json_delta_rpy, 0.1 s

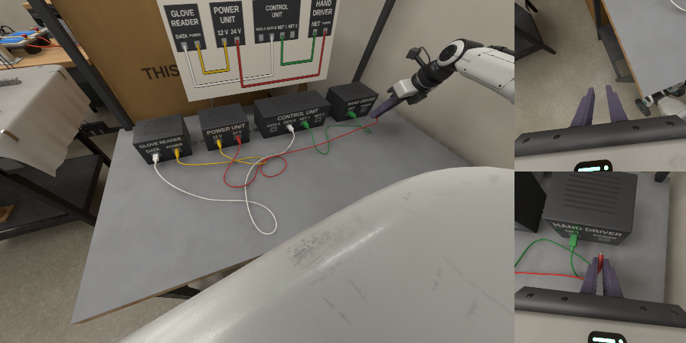R 435 -733 58, 42 -6 -91, -17 -99 -1, 11. L 403 417 161, 25 -12 -96, -42 -91 0, 26. Base. Head -29 52. Camera 136 -36 453, 54 -29 -79, -48 -88 0

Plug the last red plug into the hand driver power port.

{"right": {"position": {"x": 5.2, "y": -1.3, "z": -2.8}, "grip": 0.00}}
